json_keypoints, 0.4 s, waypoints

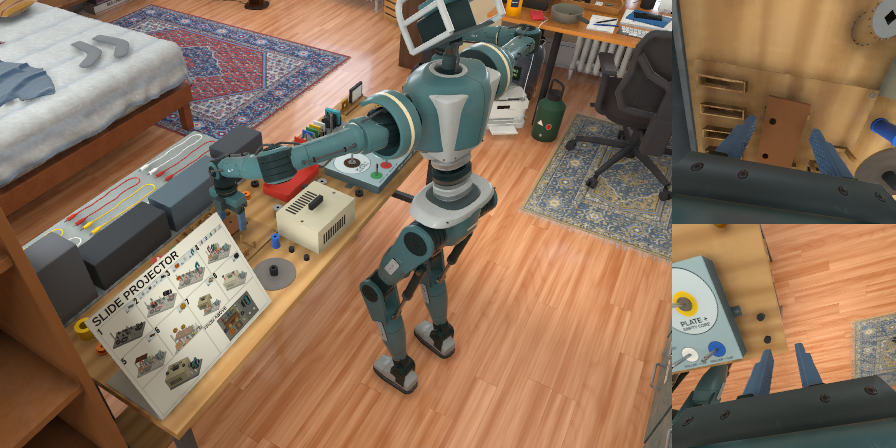R 390 -473 152, 0 0 -100, 26 -96 0, 31. L 389 532 41, -1 -1 -100, -98 -19 1, 74. Base. Camera -797 1195 1201, 55 -51 -67, -69 -73 -1
{"right": {"points": [389.9, -473.2, 271.6, 383.8, -448.6, 151.6, 397.1, -497.6, 151.6]}, "left": {"points": [389.5, 532.9, 161.0, 342.3, 523.2, 41.3, 435.0, 541.2, 40.6]}, "base": [0.0, 0.0, 0.000]}

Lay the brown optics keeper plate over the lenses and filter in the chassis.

{"right": {"points": [389.7, -473.4, 271.9, 383.7, -448.7, 151.9, 397.0, -497.7, 151.9]}, "left": {"points": [389.6, 532.8, 150.4, 342.6, 523.2, 30.7, 435.4, 541.2, 30.1]}}
